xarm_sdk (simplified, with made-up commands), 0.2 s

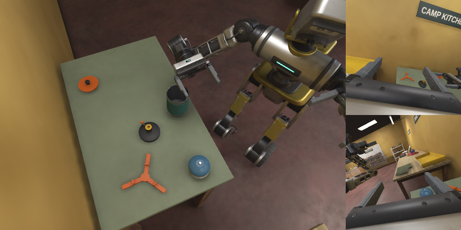R 415 -157 297, 38 92 -7, 91 -39 -14, 110. L 387 195 463, 89 -46 -7, -46 -89 -1, 110. Base. Camera 836 107 961, -36 -34 -87, -69 72 0
right.set_servo_cartesian([415.4, -157.3, 296.5, -116.8, -81.1, 4.2])
right.set_gripper_position(850)
left.set_servo_cartesian([387.0, 194.8, 463.4, -168.2, -86.1, -39.3])
left.set_gripper_position(850)
base.move(0.0, 0.0, 0.0)

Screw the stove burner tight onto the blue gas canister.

right.set_servo_cartesian([416.9, -158.8, 295.4, -116.3, -81.0, 3.8])
left.set_servo_cartesian([389.7, 192.9, 462.4, -169.2, -85.9, -38.3])
base.move(38.2, -1.6, -5.1)
